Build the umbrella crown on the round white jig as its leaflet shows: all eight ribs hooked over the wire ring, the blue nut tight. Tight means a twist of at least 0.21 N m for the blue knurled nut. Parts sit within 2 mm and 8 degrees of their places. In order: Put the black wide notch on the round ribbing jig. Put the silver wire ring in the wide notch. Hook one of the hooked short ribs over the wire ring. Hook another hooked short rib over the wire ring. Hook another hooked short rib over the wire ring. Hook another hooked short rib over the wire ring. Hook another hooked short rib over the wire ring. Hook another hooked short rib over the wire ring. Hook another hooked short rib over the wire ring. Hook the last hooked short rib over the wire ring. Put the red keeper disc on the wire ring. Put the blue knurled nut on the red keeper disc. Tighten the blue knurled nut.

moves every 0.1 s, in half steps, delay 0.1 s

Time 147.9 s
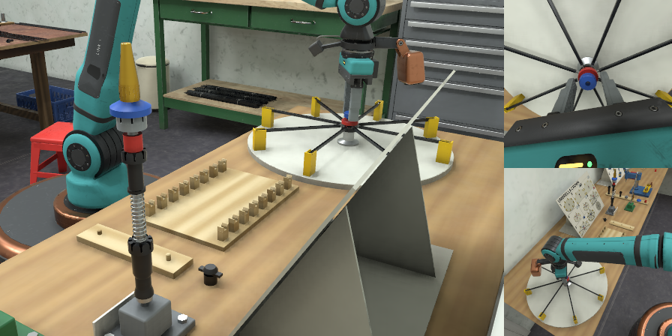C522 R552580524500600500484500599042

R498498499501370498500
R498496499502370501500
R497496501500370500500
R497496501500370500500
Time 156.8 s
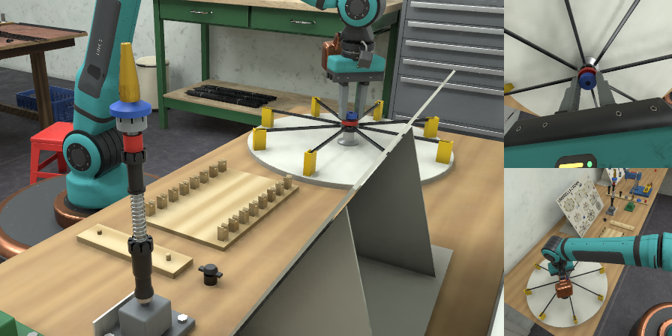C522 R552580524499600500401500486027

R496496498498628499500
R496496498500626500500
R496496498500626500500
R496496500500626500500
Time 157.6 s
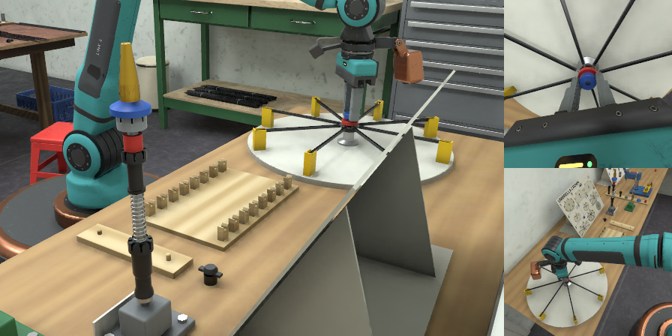C522 R553581524500600500491500600027

R496496500500628500500
R496496500500626500500
R496496500500626500500
R496496500500626500500
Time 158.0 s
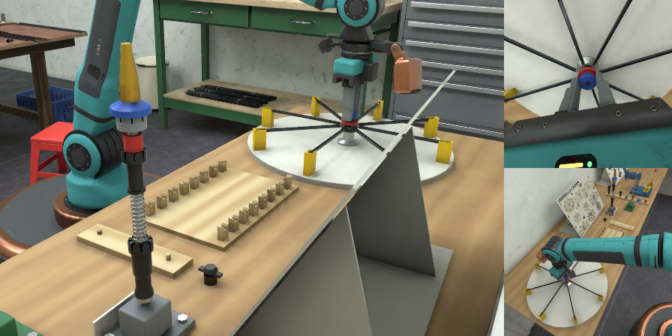C522 R552581524500600500566500575027

R496496500500626500500
R496496500500628500500
R497496501500628500500
R497496501500628500500
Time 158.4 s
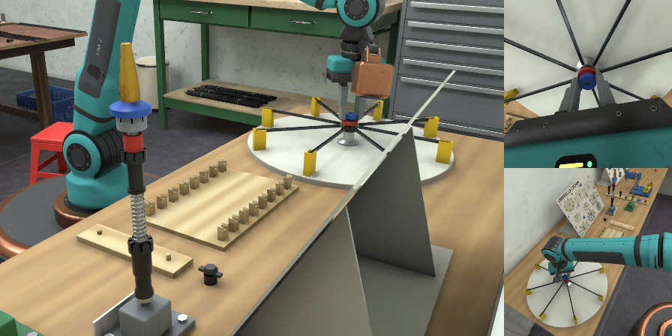C522 R552581524500600499600500505027

R497496501500626500500
R497496501500626500500
R497496501500626500500
R497496501500602500500
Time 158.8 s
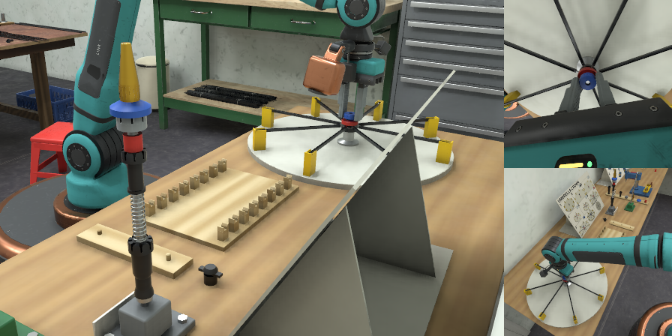C522 R552581524500600500572500431027

R497496501500558500500
hold
R497496501500504500500
hold
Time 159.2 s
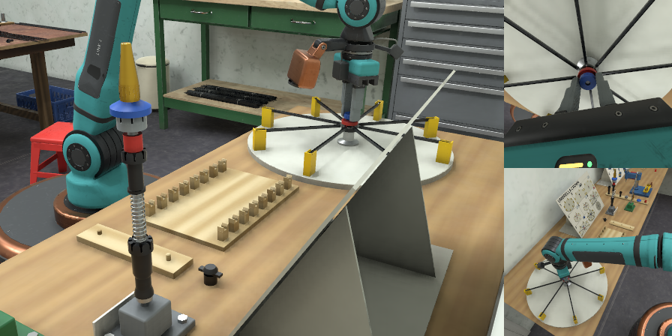C522 R552581524499600500534500406027

hold
hold
R497496501500500500510
hold
hold
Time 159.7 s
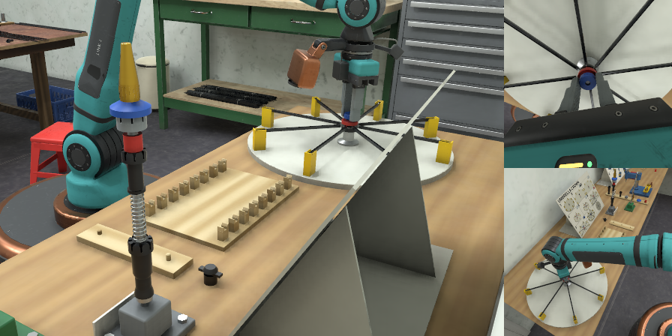C522 R552581524499600500533500406029

hold
R498498499501474498505
R498498499501430498500
R498498499500392500500
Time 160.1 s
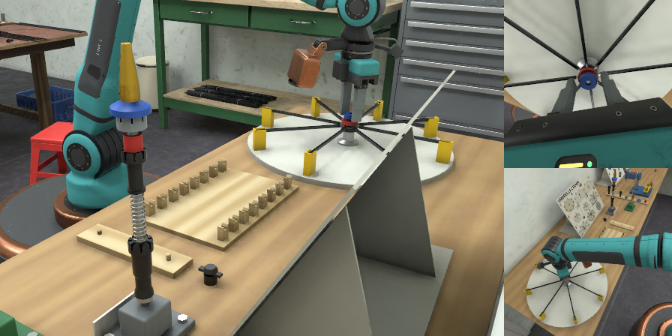C522 R552581524500600500537500407042

R497496501500374500500
R497496501500370500500
R497496501500368500500
R498498499498370499500
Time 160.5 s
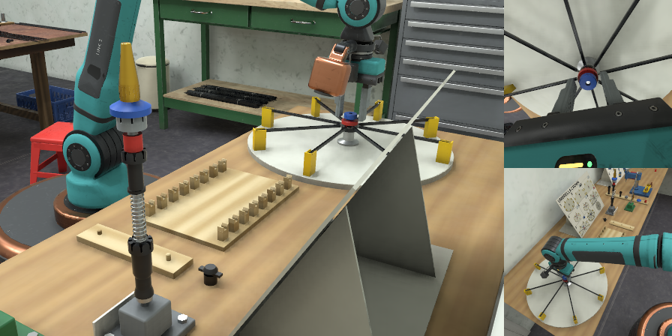C522 R552581524499600500590501456042

R498498499501370498500
R496498500501370498500
R496496500501370498500
R497496501501370498500
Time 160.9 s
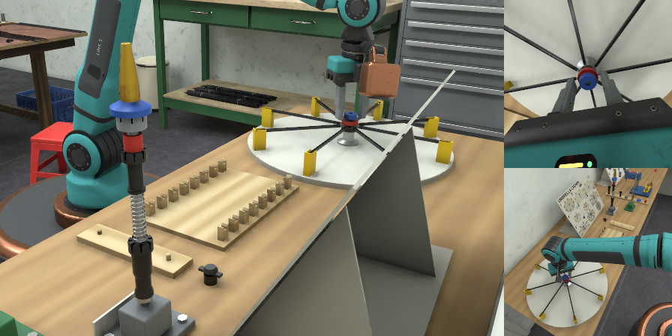C522 R552581524500600500593500537042

R498496499500370500500
R498498499500370500500
R498498499501370498500
R497496501501370498500
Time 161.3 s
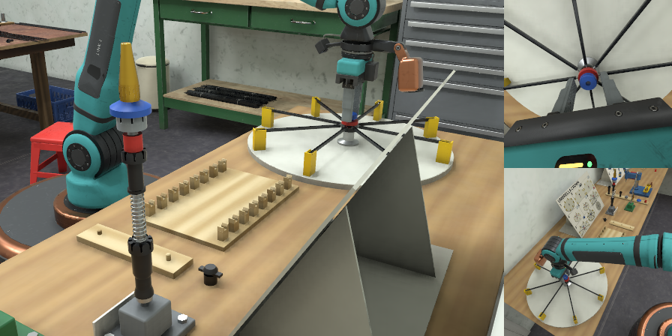C522 R552581524499600500535500593042

R497496501501370498500
R497496501500370500500
R498498499500370500500
R498498499500370500500
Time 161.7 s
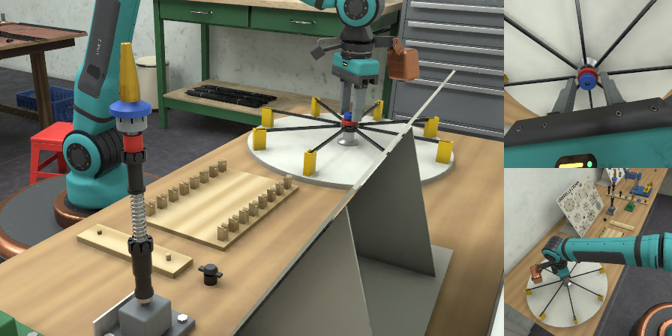C522 R552580524500600500455500589042

R498498499500370500500
R497496501502370501500
R497496501502368501500
R498498499500368500500
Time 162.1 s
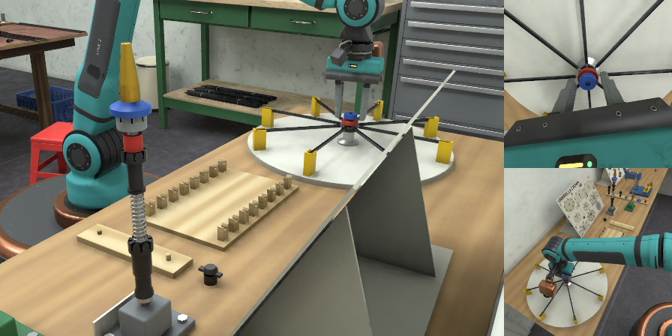C522 R552581524500600500404500527042

R498498499500370500500
R498498499500382500500
R497496501500404500500
R497496501500434500500
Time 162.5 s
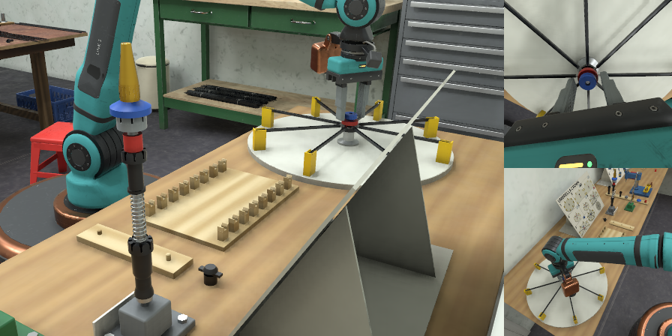C522 R552581524500600500415500448042

R497496501500462500500
R498498499499482502460
R498498499499494502460
R497498501500498500470
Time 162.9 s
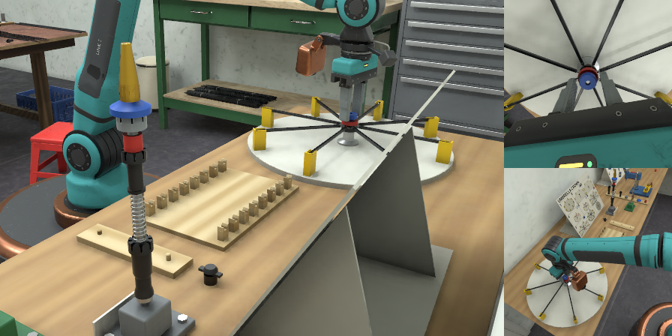C522 R552581524500600500436500423030

hold
R497498501500524500500
R497498501500566500500
R497498501500602500500
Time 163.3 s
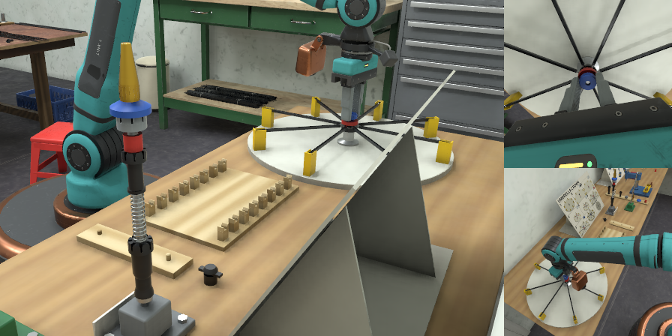C522 R552581524500600500434500425027

R497498501500618500500
R496498500500622500500
R496498498500622500500
R496498500500622500500
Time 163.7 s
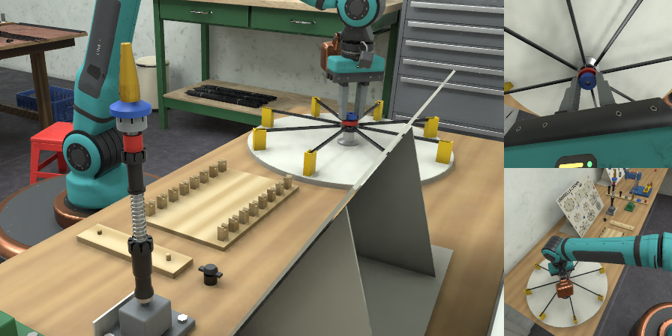C522 R552581524500600500401500484027

R496498500500622500500
R497498501500624500500
R497498501500624500500
R496498500500622500500
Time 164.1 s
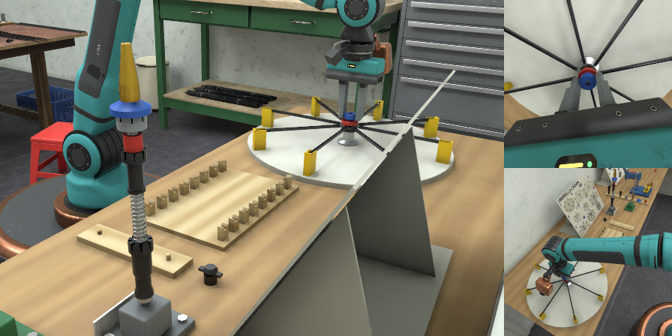C522 R552581524500600500419500559027

R496498500500622500500
R496498500500622500500
R496498500500622500500
R496498500500622500500
